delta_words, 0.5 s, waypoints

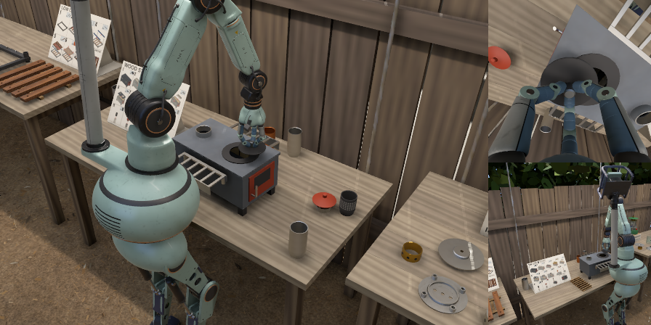R 30 981 1497, 0 100 0, -75 0 66, 11, tips 0 -14 146, 12 7 146, -11 6 146. Base. Camera 1902, 0 58 81, 100 0 0

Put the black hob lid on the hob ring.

R left 41 down 18 away 34 tipaway 1 open 3t500521488i471484477m529485478 B500500500
